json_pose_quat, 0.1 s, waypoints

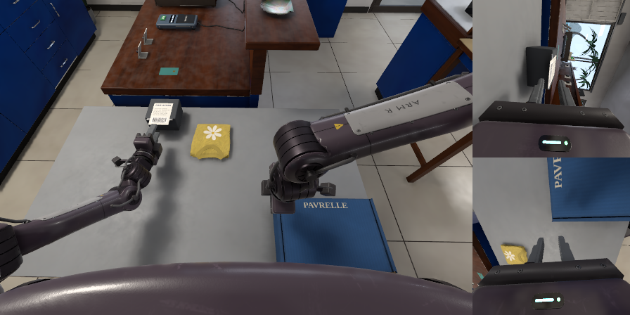R 364 -102 169, 30 0 -95, -95 1 -30, 29. L 642 297 88, 98 -2 -18, 18 0 98, 29. Base. Head 0 57. Camera 125 1 720, 54 0 -84, 0 -100 0
{"right": {"position": [0.364, -0.102, 0.169], "rotation": [0.107, -0.694, 0.704, -0.108], "gripper": 0.029}, "left": {"position": [0.642, 0.297, 0.088], "rotation": [0.458, 0.548, 0.537, 0.449], "gripper": 0.029}, "base": [0.000, 0.000, 0.000], "head": [-0.001, 1.000]}

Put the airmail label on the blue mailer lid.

{"right": {"rotation": [0.108, -0.695, 0.702, -0.106]}, "left": {"position": [0.670, 0.297, 0.076], "rotation": [0.452, 0.552, 0.541, 0.445], "gripper": 0.018}, "head": [-0.006, 0.999]}
